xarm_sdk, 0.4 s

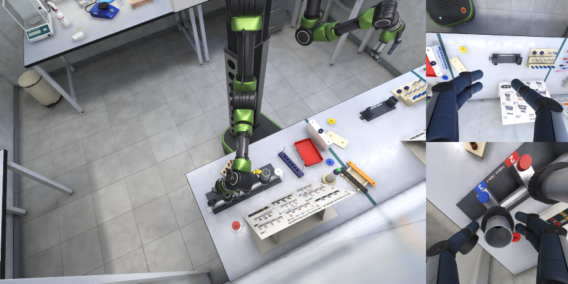R 358 -622 117, 0 0 -100, 77 64 1, 62, tips 0 -40 145, 12 39 147, -12 39 147. L 448 323 386, 19 6 -98, 34 93 12, 48, tips 0 33 145, 12 -32 147, -12 -32 146. Base. Camera 626 -796 1218, -42 25 -87, 66 74 -10
right.set_servo_cartesian([357.9, -622.4, 117.3, 179.7, 0.0, 129.8])
right.set_gripper_position(416)
right.move_thumb(0.0, -39.8, 145.1)
right.move_index(11.5, 39.0, 146.8)
right.move_middle(-11.5, 39.1, 146.9)
left.set_servo_cartesian([447.5, 323.0, 386.4, 172.9, 9.3, 158.5])
left.set_gripper_position(326)
left.move_thumb(0.0, 33.4, 145.4)
left.move_index(11.5, -32.0, 146.7)
left.move_middle(-11.5, -32.2, 146.1)
base.move(0.0, 0.0, 0.0)

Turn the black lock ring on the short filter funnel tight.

right.set_servo_cartesian([358.1, -621.3, 115.8, 179.1, 0.2, 129.4])
right.set_gripper_position(351)
right.move_thumb(0.0, -34.7, 145.6)
right.move_index(11.5, 33.8, 146.8)
right.move_middle(-11.5, 34.1, 146.9)
left.set_servo_cartesian([447.6, 322.9, 386.4, 173.0, 9.4, 158.5])
left.set_gripper_position(327)
left.move_thumb(0.0, 33.6, 145.4)
left.move_index(11.5, -32.4, 146.8)
left.move_middle(-11.5, -32.9, 146.2)
base.move(-0.2, 0.0, 0.0)
